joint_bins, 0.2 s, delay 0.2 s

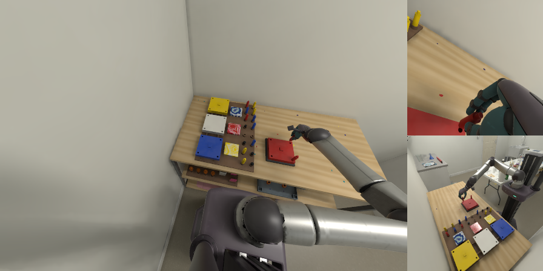R joints 83 80 75 100 65 -40 -131, 562 -274 110, 10 -3 -99, 96 -25 10, 10, tips 15 33 124, 23 57 126, 6 59 126, -10 43 56, -22 41 51. Torso joints 727. Base. Camera 10 166 800, 54 12 -83, 21 -98 0

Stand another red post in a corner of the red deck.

128 128 128 128 128 128 128 0 128 128 128 128 128 128 128 128 128 128 128 128 128 128 128 128 128 128 128
